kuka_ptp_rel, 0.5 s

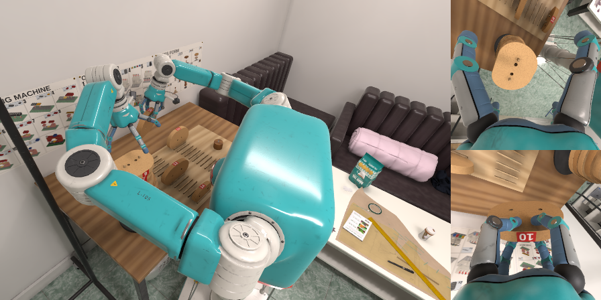R joints 58 56 -36 96 76 -92 -5, 537 -278 340, 26 18 -95, 61 73 30, 26, tips 0 -19 122, 20 0 123, 0 21 123, -22 0 122. L joints 95 16 -60 63 -78 100 -56, 448 -44 404, -21 -15 -97, -55 -80 24, 126, tips 0 86 115, 86 0 115, 0 -86 115, -86 0 115. Torso joints 529. Base. Camera 58 477 917, 13 -75 -65, -95 -28 13

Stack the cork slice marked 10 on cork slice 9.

R: PTP_REL {A1 -0.30, A2 4.67, A3 8.62, A4 11.53, A5 6.97, A6 3.77, A7 -8.62}
R: GRIP(11.8)
L: PTP_REL {A1 -1.07, A2 0.62, A3 2.75, A4 -1.34, A5 4.59, A6 -2.87, A7 17.46}
